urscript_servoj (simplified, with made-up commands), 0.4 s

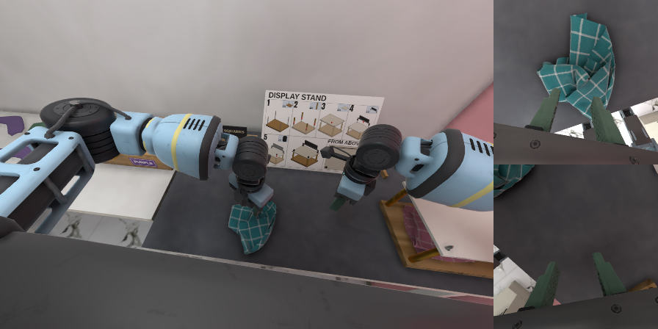R joints 94 48 -86 114 79 -88 0, 430 -214 934, 0 0 -100, 91 -42 0, 48. L joints 102 20 -101 109 82 -79 55, 385 35 911, -1 0 -100, -58 -82 1, 43. Torso joints 474. Base. Head 8 50. Camera 144 11 1389, 64 9 -77, 14 -99 0
right: servoj([1.6360, 0.8419, -1.4969, 1.9825, 1.3871, -1.5372, 0.0042])
right: rq_move(144)
left: servoj([1.7844, 0.3472, -1.7622, 1.9007, 1.4259, -1.3850, 0.9577])
left: rq_move(154)
set_torso([0.474])
set_base([0.000, 0.000, 0.0000])
set_head([0.1395, 0.8715])

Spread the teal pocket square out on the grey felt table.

left: servoj([1.8201, 0.3450, -1.7301, 1.7278, 1.4978, -1.3993, 0.3425])
left: rq_move(140)
set_head([0.1388, 0.8702])
